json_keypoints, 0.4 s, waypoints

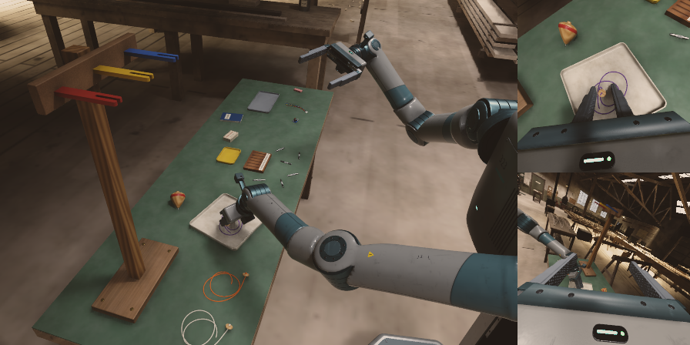R 496 -548 467, 69 72 -7, 70 -64 30, 128. L 740 -291 28, 41 -42 -81, -72 -70 0, 35. Camera 554 590 921, 8 -79 -61, -99 -12 3
{"right": {"points": [413.7, -634.5, 474.9, 444.3, -500.3, 444.4, 548.5, -595.6, 488.7]}, "left": {"points": [691.6, -240.6, 125.2, 720.4, -310.5, 27.9, 760.3, -271.9, 27.8]}}

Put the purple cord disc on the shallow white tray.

{"right": {"points": [413.3, -634.5, 474.8, 443.9, -500.3, 444.1, 548.1, -595.6, 488.6]}, "left": {"points": [674.4, -222.6, 159.9, 690.5, -304.5, 62.6, 755.3, -241.3, 62.2]}}
